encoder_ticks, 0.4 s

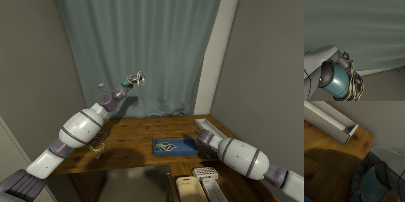R joints 64 51 -60 94 31 -102 115, 704 -441 98, 1 0 -100, 16 -99 0, 0, tips 24 49 133, 28 63 134, 9 55 79. L joints 68 35 -36 96 135 -12 39, 817 70 672, -3 -84 54, -100 4 0, 0, tips 22 -45 154, 30 -66 156, 6 -60 154. Torso joints 520. Base. Head 0 23. Camera 178 0 771, 92 0 -39, 0 -100 0
2775,2632,1367,3117,2398,883,3356,0,24,49,133,28,63,134,9,55,79,2827,2443,1643,3139,3590,1912,2494,0,22,-45,154,30,-66,156,6,-60,154,520,0,0,2048,2048,2308

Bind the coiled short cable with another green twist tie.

2780,2637,1372,3128,2405,866,3350,0,25,46,132,28,69,135,9,54,86,2828,2444,1642,3140,3590,1912,2495,0,21,-55,152,29,-57,153,6,-59,154,520,0,0,2048,2048,2308
